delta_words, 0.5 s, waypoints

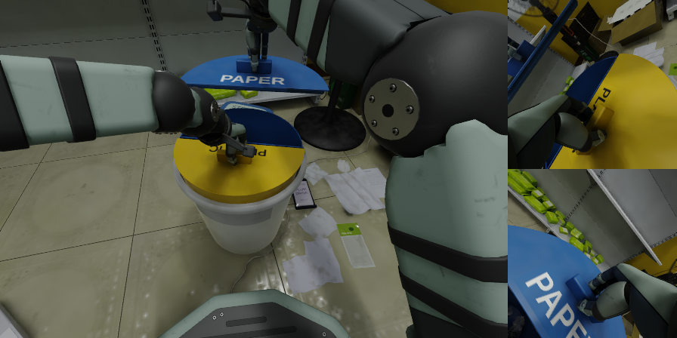R 0 210 510, -3 100 3, -7 -3 100, 11, tips 13 25 105, 17 49 106, 4 48 105, -11 46 102. L -41 359 359, 0 100 -2, -34 -1 -94, 11, tips 13 -27 104, 18 -52 105, 3 -49 105, -11 -47 102. Base. Head -6 48. Camera 784, 0 74 67, 100 0 0

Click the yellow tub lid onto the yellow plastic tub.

R right 0 close 11t501513497i500491497m499496498r501498500 L left 1 down 10 near 4 tipnear 1 close 11t500492498i500503499m500503499r501501499 E499500
